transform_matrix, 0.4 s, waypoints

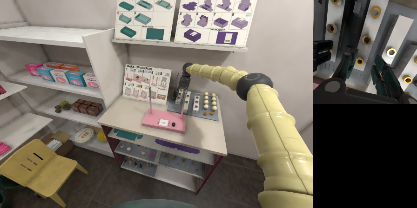R 1011 -161 85, 1 10 -99, -24 -96 -10, 46. Base. Camera 137 5 676, 78 4 -63, 5 -100 0
matrix: 0.970 -0.241 0.012 1.011 -0.241 -0.965 0.104 -0.161 -0.013 -0.104 -0.994 0.085; gripper: 0.046
base: 0.000 0.000 0.000

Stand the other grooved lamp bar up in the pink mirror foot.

matrix: 0.968 -0.250 0.019 1.024 -0.251 -0.964 0.090 -0.155 -0.004 -0.092 -0.996 0.082
